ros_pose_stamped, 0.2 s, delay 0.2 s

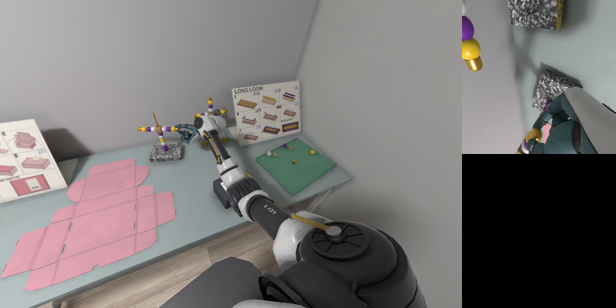R 741 -222 170, 77 64 8, 16 -7 -99, 5, tips 15 32 124, 16 60 125, 7 44 67, -9 41 59, -21 41 53. Base. Head -35 41. Camera 93 -52 628, 56 -43 -70, -58 -81 4
pose: {position: {x: 0.7411, y: -0.2223, z: 0.1699}, orientation: {x: -0.634, y: 0.241, z: -0.363, w: 0.639}}
gripper: {position: 0.0054}
thumb: {thumb_x: 0.0148, thumb_y: 0.0317, thumb_z: 0.1239}
index: {index_x: 0.0156, index_y: 0.0600, index_z: 0.1252}
middle: {middle_x: 0.0066, middle_y: 0.0442, middle_z: 0.0665}
ring: {ring_x: -0.0095, ring_y: 0.0411, ring_z: 0.0593}
little: {little_x: -0.0211, little_y: 0.0408, little_z: 0.0535}
base: {forward: 0.0000, left: 0.0000, turn_left: 0.000}
head: {pan: -0.619, tilt: 0.721}

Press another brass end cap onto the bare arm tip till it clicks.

pose: {position: {x: 0.7438, y: -0.2244, z: 0.1702}, orientation: {x: -0.639, y: 0.228, z: -0.349, w: 0.647}}
gripper: {position: 0.0000}
thumb: {thumb_x: 0.0152, thumb_y: 0.0359, thumb_z: 0.1228}
index: {index_x: 0.0159, index_y: 0.0562, index_z: 0.1240}
middle: {middle_x: 0.0065, middle_y: 0.0441, middle_z: 0.0663}
ring: {ring_x: -0.0096, ring_y: 0.0413, ring_z: 0.0592}
little: {little_x: -0.0211, little_y: 0.0403, little_z: 0.0542}
base: {forward: 0.0000, left: -0.0001, turn_left: 0.000}
head: {pan: -0.621, tilt: 0.722}
